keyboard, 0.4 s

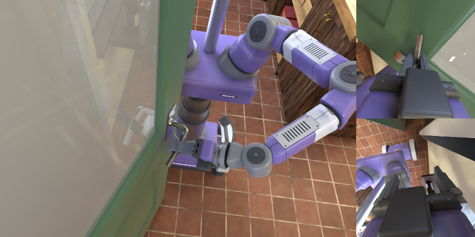R -113 386 638, 0 100 0, -99 0 10, 94. L 51 629 315, -86 39 32, -47 -86 -20, 20. Camera 1628, 8 83 54, 100 -9 0

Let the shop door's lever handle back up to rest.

L> a2 r14 s4 k12 j6 x19
